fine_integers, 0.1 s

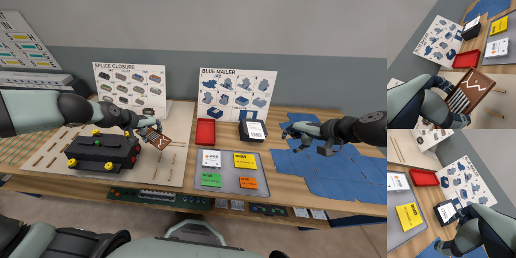R 418 -296 220, -1 0 -100, 94 33 -1, 29, tips 13 11 104, 13 68 106, 5 36 62, -9 34 55. L 433 203 181, 1 1 -100, -86 51 0, 54, tips 13 -6 104, 20 -72 106, 5 -72 105, -9 -35 48. Base. Head 6 49. Camera 130 8 585, 65 7 -75, 10 -99 0
41788,-29566,21961,-18132,-25559,94,2863,1270,1082,10427,1257,6771,10551,506,3639,6203,-875,3398,5524,43336,20272,18123,-15528,27170,33,5355,1310,-569,10445,1989,-7197,10565,519,-7171,10528,-879,-3542,4759,0,0,0,1031,8514

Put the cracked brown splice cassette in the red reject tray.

41767,-29555,21973,-18130,-25557,91,2902,1287,1086,10429,1260,6755,10550,479,3656,6163,-877,3408,5470,45049,18193,17746,-14394,27797,37,3897,1275,-1702,10452,1956,-6676,10562,505,-6480,10431,-879,-3637,4664,-7,15,1,1033,8514
